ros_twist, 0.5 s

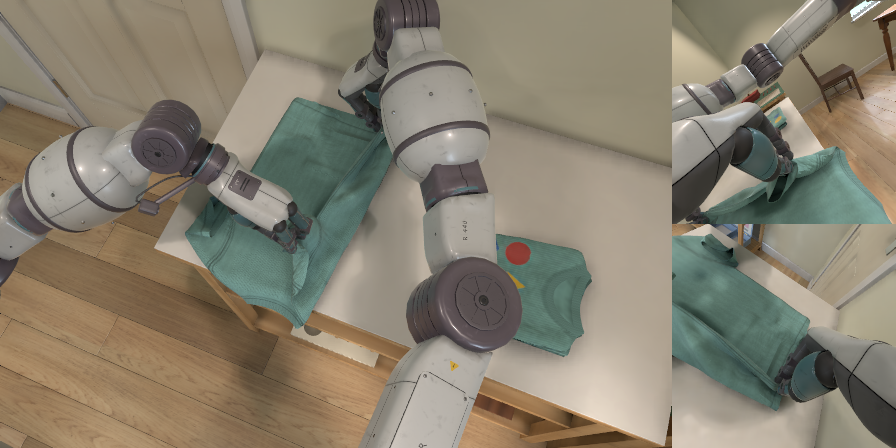R 932 7 824, -2 -36 -93, 3 93 -36, 0, tips 19 53 153, 31 64 156, 6 63 154. L 623 47 890, 0 -29 -96, 0 96 -29, 0, tips 22 -49 154, 31 -65 155, 5 -60 154. Base. Camera 360 -210 1743, 34 21 -92, 40 -91 -6

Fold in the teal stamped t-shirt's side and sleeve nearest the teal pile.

right_twist: {linear: {x: 0.000, y: 0.000, z: 0.000}, angular: {x: 0.00, y: 0.00, z: 0.00}}
right_gripper: {position: 0.000}
right_thumb: {thumb_x: 0.000, thumb_y: 0.000, thumb_z: 0.000}
right_index: {index_x: 0.000, index_y: 0.000, index_z: 0.000}
right_middle: {middle_x: 0.000, middle_y: 0.000, middle_z: 0.000}
left_twist: {linear: {x: 0.002, y: 0.048, z: -0.055}, angular: {x: -0.08, y: 0.01, z: 0.00}}
left_gripper: {position: 0.000}
left_thumb: {thumb_x: 0.000, thumb_y: 0.000, thumb_z: 0.000}
left_index: {index_x: 0.000, index_y: 0.000, index_z: 0.000}
left_middle: {middle_x: 0.000, middle_y: 0.000, middle_z: 0.000}
cmd_vel: {linear: {x: 0.000, y: 0.000}, angular: {z: 0.000}}
